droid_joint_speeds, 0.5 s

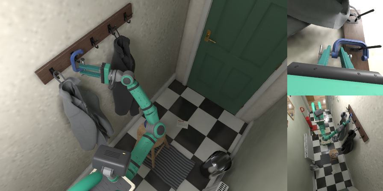R joints 0 88 -42 90 -49 49 -110, 412 524 1571, -49 86 12, 18 -3 98, 35. Camera 81 -221 2482, 39 33 -86, 63 -77 -1

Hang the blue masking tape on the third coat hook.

[0.09, -0.05, 0.06, 0.01, 0.05, 0.10, -0.03, 0.73]
